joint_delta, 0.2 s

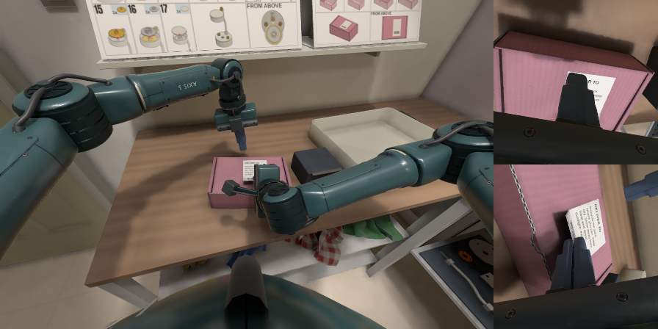R joints 86 26 -107 129 -160 87 18, 447 -29 98, 81 15 -57, 57 1 82, 0. L joints 95 10 -94 59 -77 83 50, 563 11 128, -2 -17 -99, 2 -99 17, 0. Torso joints 296. Base. Head 0 43. Camera 112 0 469, 73 0 -68, 0 -100 0

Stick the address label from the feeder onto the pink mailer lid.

R500501500500500500500500 L485467490496491489528504 B500500500
